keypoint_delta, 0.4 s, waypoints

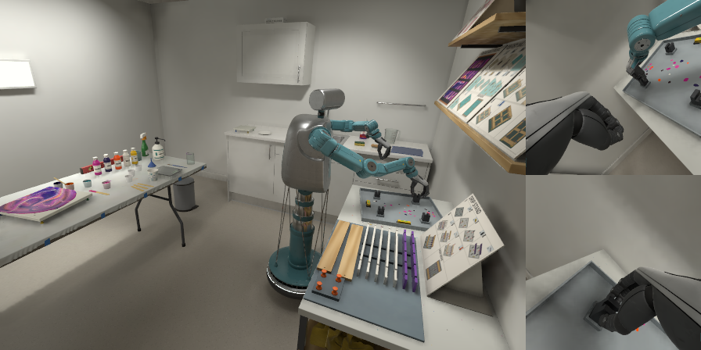R 941 679 1499, 0 100 1, 96 1 -29, 25, tips 15 26 124, 21 66 125, 4 67 125. L 805 527 1752, 0 100 0, -88 0 48, 0, tips 14 -42 123, 21 -50 125, 4 -49 124. Base. Camera 738, 1 36 93, 100 -3 0

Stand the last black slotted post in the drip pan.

R500512500514501496486501504t501513497i500492498m500495498 L500500500t502489496i499509496m500503499 B500500500
